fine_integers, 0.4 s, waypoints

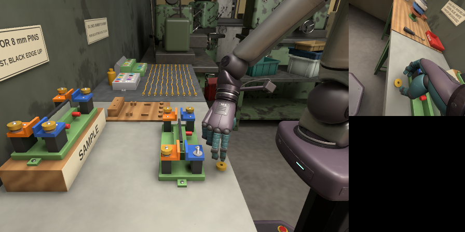R 356 44 63, -2 1 -100, 45 89 0, 36, tips 15 21 124, 24 73 126, 6 72 126, -10 40 66, -22 39 60. Base. Camera 502 531 408, -3 -90 -44, -100 2 1
35577,4406,6253,-7283,-30331,-72,3609,1501,2148,12434,2381,7279,12563,601,7235,12554,-1025,3989,6570,-2164,3874,5952,0,0,0

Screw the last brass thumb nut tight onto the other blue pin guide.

35400,4512,3251,-4193,-31096,-28,3602,1485,2153,12437,2377,7272,12564,603,7228,12557,-1030,3981,6569,-2137,3874,5955,-7,2,0
